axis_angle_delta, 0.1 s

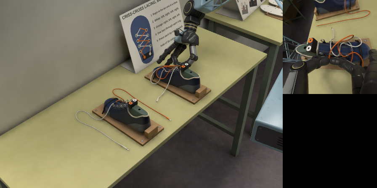R 647 -339 85, -12 69 -72, 92 -19 -33, 0, tips 0 -12 157, 30 119 162, 0 9 158, -30 119 162. Base. Camera 60 969 1087, 41 -66 -63, -86 -51 -2

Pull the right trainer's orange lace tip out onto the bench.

position: -0.6 -1.7 0.1; rotation: -1.00 0.00 0.09 2.7; thumb: 0.0 1.4 -0.9; index: 0.0 -0.8 0.6; middle: 0.0 -2.1 -1.3; ring: 0.0 -0.8 0.6
base: 0.0 0.0 0.0
